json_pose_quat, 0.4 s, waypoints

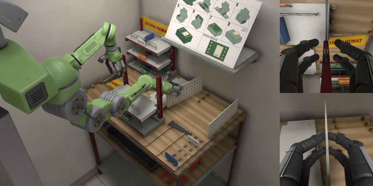R 804 -217 964, 77 -35 -54, -37 -93 8, 0, tips 18 -6 146, 18 8 146, -18 8 146, -18 -6 146. L 618 59 1102, 9 -1 -100, 22 97 1, 31, tips 19 24 147, 18 -23 147, -18 -23 146, -18 23 146. Base. Camera -357 -872 2062, 60 48 -64, 58 -81 -6
{"right": {"position": [0.804, -0.217, 0.964], "rotation": [0.126, 0.865, -0.144, 0.464], "gripper": 0.000, "thumb": [0.018, -0.006, 0.146], "index": [0.018, 0.008, 0.146], "middle": [-0.018, 0.008, 0.146], "ring": [-0.018, -0.006, 0.146]}, "left": {"position": [0.618, 0.059, 1.102], "rotation": [0.045, 0.112, 0.993, 0.000], "gripper": 0.031, "thumb": [0.019, 0.024, 0.147], "index": [0.018, -0.023, 0.147], "middle": [-0.018, -0.023, 0.146], "ring": [-0.018, 0.023, 0.146]}, "base": [0.000, 0.000, 0.000]}

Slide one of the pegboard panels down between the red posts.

{"right": {"position": [0.804, -0.217, 0.973], "rotation": [0.126, 0.864, -0.144, 0.465], "thumb": [0.018, 0.018, 0.131], "index": [0.018, -0.026, 0.123], "middle": [-0.018, -0.028, 0.121], "ring": [-0.018, 0.029, 0.121]}, "left": {"index": [0.018, -0.024, 0.146], "ring": [-0.018, 0.024, 0.146]}}
